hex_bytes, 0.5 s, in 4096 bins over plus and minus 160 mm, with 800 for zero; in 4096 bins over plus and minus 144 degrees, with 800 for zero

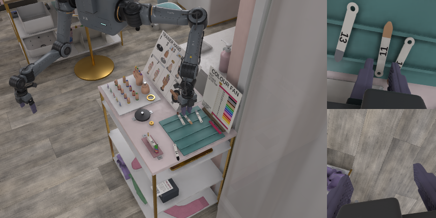R -838 1400 1386, 0 100 0, -86 0 51, 94. L 123 1260 1216, 0 100 0, -87 0 -49, 26. Base. Camera 2097, 0 71 70, 100 0 0

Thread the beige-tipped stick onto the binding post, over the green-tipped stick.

80080080080080080000082180D8AD800800800CA7800800800
